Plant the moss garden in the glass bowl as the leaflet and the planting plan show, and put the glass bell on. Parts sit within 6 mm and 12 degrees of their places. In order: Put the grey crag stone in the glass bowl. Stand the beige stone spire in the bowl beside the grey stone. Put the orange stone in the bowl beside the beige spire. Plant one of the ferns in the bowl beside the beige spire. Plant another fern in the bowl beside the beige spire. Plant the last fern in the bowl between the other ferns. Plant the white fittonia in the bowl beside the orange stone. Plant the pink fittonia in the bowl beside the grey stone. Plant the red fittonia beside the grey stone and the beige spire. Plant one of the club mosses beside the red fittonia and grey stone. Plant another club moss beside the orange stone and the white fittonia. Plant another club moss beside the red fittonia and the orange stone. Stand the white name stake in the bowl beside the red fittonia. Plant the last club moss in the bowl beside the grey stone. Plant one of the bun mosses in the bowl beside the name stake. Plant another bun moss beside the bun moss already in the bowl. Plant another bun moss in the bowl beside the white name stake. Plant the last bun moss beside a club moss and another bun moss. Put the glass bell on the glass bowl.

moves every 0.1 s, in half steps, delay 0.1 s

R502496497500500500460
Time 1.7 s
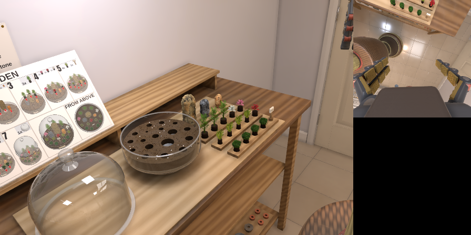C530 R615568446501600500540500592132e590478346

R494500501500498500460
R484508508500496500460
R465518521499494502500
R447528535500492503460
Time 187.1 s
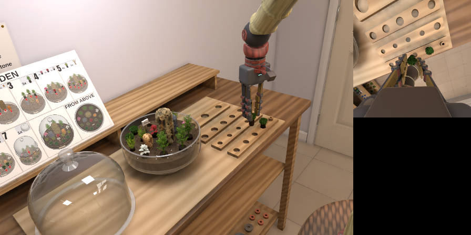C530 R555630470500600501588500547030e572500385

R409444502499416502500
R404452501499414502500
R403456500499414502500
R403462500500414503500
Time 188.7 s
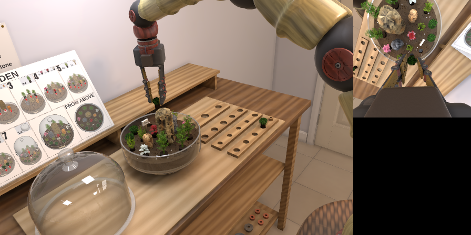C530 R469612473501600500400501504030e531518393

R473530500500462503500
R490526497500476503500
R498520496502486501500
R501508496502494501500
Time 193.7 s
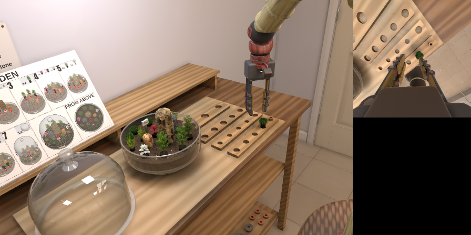C530 R567635481499600500600501496042e577506394

R518512499501530498500
R510508497500520500500
R504502498500510500500
hold
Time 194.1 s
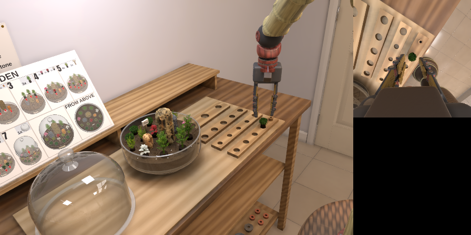C530 R570638481499600500597501476042e578507395

hold
hold
R501506496
R501516496
R502524497
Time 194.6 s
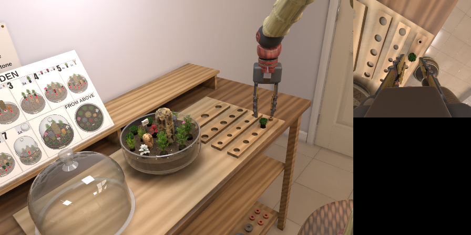C530 R571639480500600500597500476042e578508396

R501522498
R501518498
R500514497500500500483
hold
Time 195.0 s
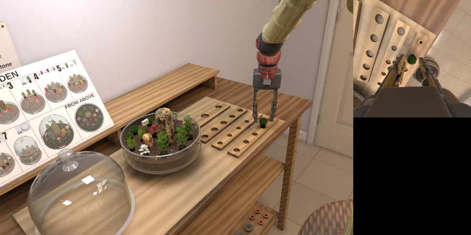C530 R571644481500600500597500476042e578510398

hold
R502496497
hold
hold
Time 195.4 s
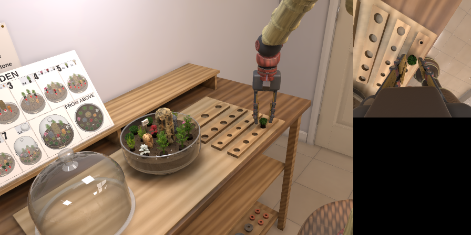C530 R570645481500600500597500476032e578510398

hold
hold
R501494498
R501484498
R500468497500498500500
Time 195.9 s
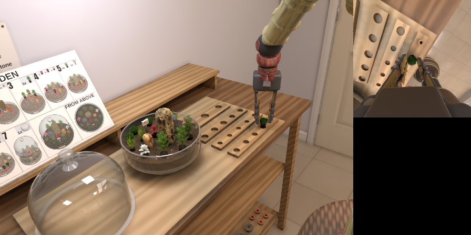C530 R571644481500600500597500476030e578510398

R492450497500486500500
R481436496500468500500
R458430496500448500500
R438432494500432500500
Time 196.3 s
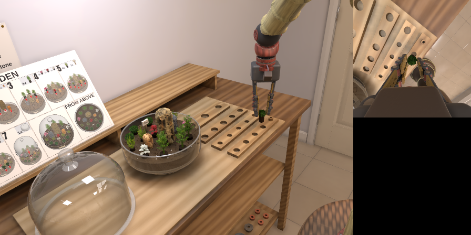C530 R566633480500600500600500497030e576505393

R423436493500424500500
R418440494500422500500
R413448493499420502500
R412452495499420502500
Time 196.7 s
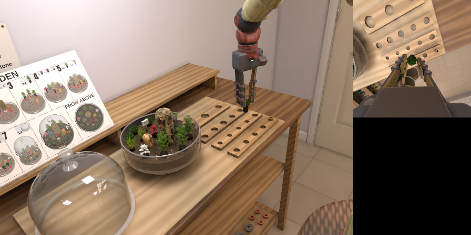C530 R548621480501600500585500552030e570501389

R412454495499422502500
R412458492500422503500
R409462492500420503500
R407464491502420501500
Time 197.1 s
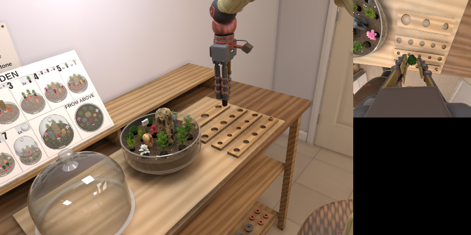C530 R529612479500600500542500591030e562501388

R406470493500420500500
R406472493499420502500
R406476493500418503500
R406480493500418503500
